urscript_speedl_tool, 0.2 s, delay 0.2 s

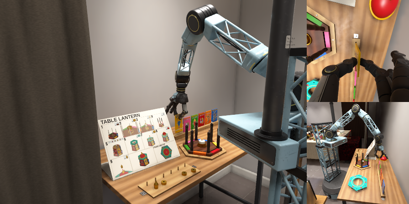R 169 417 1439, -5 100 7, -66 -9 75, 0, tips 0 -13 175, 30 101 174, 0 10 177, -30 104 172. Base. Camera 1377, 0 21 98, 100 2 0

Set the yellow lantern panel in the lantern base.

speedl(in_tool([-0.004, -0.069, -0.205, 0.04, 0.03, -0.58]), a=5)
rq_move(255)
set_thumb([0.000, 0.000, 0.000])
set_index([0.000, -0.007, 0.004])
set_middle([0.000, 0.000, 0.000])
set_ring([0.000, -0.009, 0.005])
set_base([0.000, 0.000, 0.00])
